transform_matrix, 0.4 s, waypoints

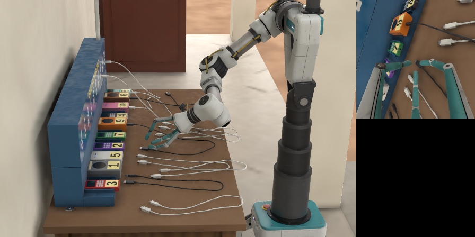R 620 126 38, 76 -25 -61, -58 19 -80, 28, tips 0 -20 199, 18 10 200, -18 10 200. Base. Camera 671 2198 1052, -7 -91 -40, -100 7 0
matrix: -0.312 -0.577 0.755 0.620 -0.950 0.188 -0.249 0.126 0.001 -0.795 -0.606 0.038; gripper: 0.028; thumb: 0.000 -0.020 0.199; index: 0.018 0.010 0.200; middle: -0.018 0.010 0.200
base: 0.000 0.000 0.000

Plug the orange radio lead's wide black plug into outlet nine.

matrix: -0.315 -0.576 0.754 0.633 -0.949 0.192 -0.250 0.121 -0.001 -0.795 -0.607 0.017; index: 0.018 0.010 0.199
